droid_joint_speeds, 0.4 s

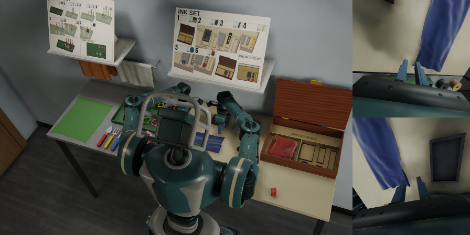R joints 74 -6 -88 37 90 -87 -47, 519 25 37, -25 5 -97, 97 -1 -25, 28. L joints 79 32 -98 65 98 -83 -58, 516 222 42, -24 -6 -97, -97 0 25, 20. Torso joints 429. Base. Camera -568 -419 1512, 56 36 -75, 39 -91 -15

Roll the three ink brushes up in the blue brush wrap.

[0.17, 0.23, -0.09, 0.68, -0.02, 0.07, 0.46, 0.66, 0.15, 0.35, 0.07, 0.53, -0.07, 0.06, 0.33, 0.77, 0.001, 0.000, 0.000, 0.000]
